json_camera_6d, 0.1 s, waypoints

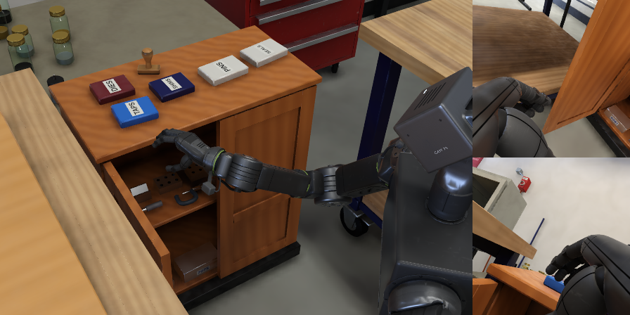R -166 -4 1304, -77 26 58, -42 -89 -16, 49, tips 12 9 104, 17 69 106, 3 70 105, -10 70 103, -24 72 92. L 81 435 1268, -15 -7 99, 94 -32 12, 81, tips 13 10 103, 18 -89 104, 3 -89 105, -11 -90 102, -24 -88 86. Camera 1661, 2 -75 -66
{"right": {"position": [-0.166, -0.004, 1.304], "rotation": [-0.472, 0.369, -0.801, -0.423, -0.891, -0.162], "gripper": 0.049, "thumb": [0.012, 0.009, 0.104], "index": [0.017, 0.069, 0.106], "middle": [0.003, 0.070, 0.105], "ring": [-0.010, 0.070, 0.103], "little": [-0.024, 0.072, 0.092]}, "left": {"position": [0.081, 0.435, 1.268], "rotation": [-0.308, -0.944, -0.116, 0.939, -0.321, 0.119], "gripper": 0.081, "thumb": [0.013, 0.010, 0.103], "index": [0.018, -0.089, 0.104], "middle": [0.003, -0.089, 0.105], "ring": [-0.011, -0.090, 0.102], "little": [-0.024, -0.088, 0.086]}}

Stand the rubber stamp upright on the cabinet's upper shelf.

{"right": {"position": [-0.179, -0.092, 1.335], "rotation": [-0.592, 0.195, -0.782, -0.268, -0.963, -0.038], "gripper": 0.049, "thumb": [0.012, 0.008, 0.104], "index": [0.017, 0.069, 0.106], "middle": [0.003, 0.070, 0.105], "ring": [-0.010, 0.070, 0.102], "little": [-0.023, 0.071, 0.092]}, "left": {"position": [0.081, 0.435, 1.267], "rotation": [-0.308, -0.944, -0.116, 0.940, -0.321, 0.119], "gripper": 0.081, "thumb": [0.013, 0.010, 0.103], "index": [0.018, -0.089, 0.104], "middle": [0.003, -0.089, 0.105], "ring": [-0.011, -0.090, 0.102], "little": [-0.024, -0.088, 0.086]}}
